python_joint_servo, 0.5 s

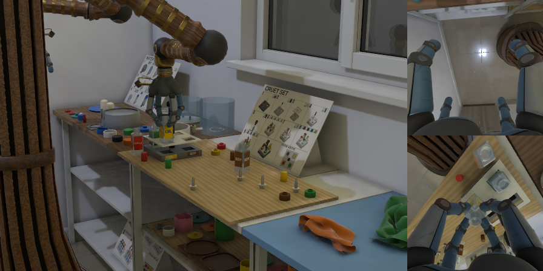R joints 34 58 -111 116 52 -87 88, 455 -6 159, 0 0 -100, 100 1 0, 36, tips 0 -28 178, 28 0 178, 0 28 177, -28 0 178. L joints 21 68 101 131 -66 -97 -21, 111 655 309, 0 0 -100, 66 -75 0, 195, tips 0 110 179, 110 0 179, 0 -110 179, -110 0 179. Torso joints 559. Base. Camera -548 -2062 698, 48 84 -25, 87 -49 0
right.servo_j([0.600, 1.011, -1.945, 2.026, 0.902, -1.525, 1.544])
right.gripper.move(0.036)
right.move_thumb(0.000, -0.028, 0.178)
right.move_index(0.028, 0.000, 0.178)
right.move_middle(0.000, 0.028, 0.177)
right.move_ring(-0.028, 0.000, 0.178)
left.servo_j([0.359, 1.187, 1.755, 2.278, -1.156, -1.685, -0.358])
left.gripper.move(0.195)
left.move_thumb(0.000, 0.110, 0.179)
left.move_index(0.110, 0.000, 0.179)
left.move_middle(0.000, -0.110, 0.179)
left.move_ring(-0.110, 0.000, 0.179)
torso.move(0.559)
base.move(0.000, 0.000, 0.000)

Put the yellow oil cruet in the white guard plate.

right.servo_j([0.602, 0.998, -1.959, 2.008, 0.886, -1.510, 1.536])
right.gripper.move(0.021)
right.move_thumb(0.000, -0.015, 0.171)
right.move_index(0.006, 0.000, 0.167)
right.move_middle(0.000, 0.010, 0.168)
right.move_ring(-0.007, -0.001, 0.166)
